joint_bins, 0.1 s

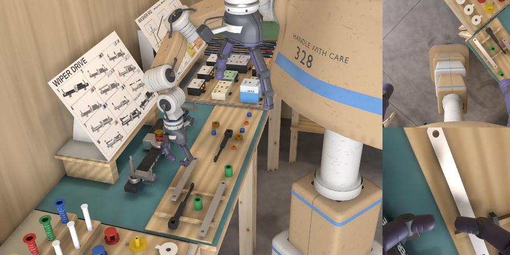R joints 45 60 -80 97 -62 -24 14, 280 -402 56, 0 0 -100, -26 96 0, 20, tips 0 -20 129, 0 17 128. L joints 152 -12 -125 78 -50 69 -84, 347 21 526, 0 0 -100, 0 -100 0, 126, tips 0 75 146, 0 -74 147. Torso joints 721. Base. Camera 802 607 915, -42 -73 -54, -84 54 -7

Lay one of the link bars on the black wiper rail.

129 123 125 126 129 126 108 56 128 128 128 128 128 128 128 128 128 128 128 128 128 255 128 128 128 128 128 128 128 128 128 128
